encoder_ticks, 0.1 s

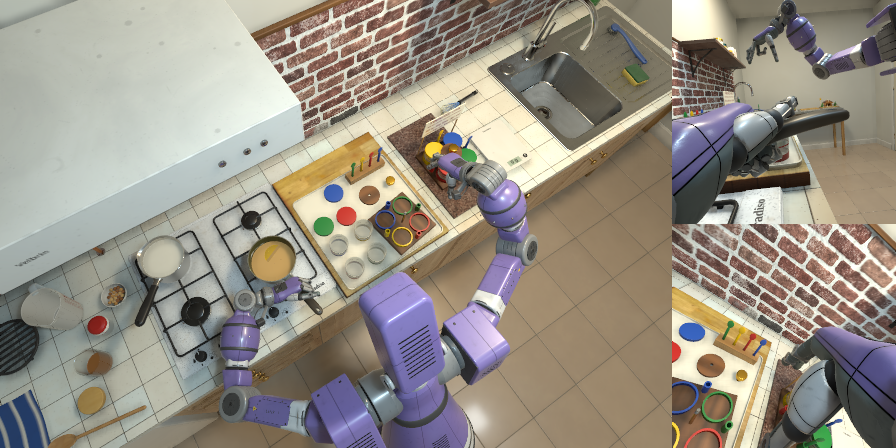R joints 101 68 -26 102 71 -105 24, 479 -397 329, 7 -1 -100, 99 -8 7, 96, tips 15 -12 123, 24 101 126, 6 107 125, -10 40 66. L joints 74 51 -55 91 140 -72 -54, 414 97 82, -46 -56 -69, -22 83 -52, 0, tips 65 -96 79, 23 -45 70, 5 -44 66, -12 -50 70. Torso joints 438. Base. Camera 114 193 1411, 34 -20 -92, -51 -86 1
3196,2817,1757,3203,2852,849,2316,96,15,-12,123,24,101,126,6,107,125,-10,40,66,2887,2629,1417,3083,3645,1223,1437,0,65,-96,79,23,-45,70,5,-44,66,-12,-50,70,438,0,0,2048

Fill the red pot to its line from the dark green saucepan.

3196,2818,1758,3203,2853,849,2315,96,15,-12,123,24,105,125,6,107,125,-10,40,65,2893,2599,1415,3046,3657,1171,1416,0,64,-96,80,23,-45,66,5,-45,62,-12,-50,67,438,0,0,2048
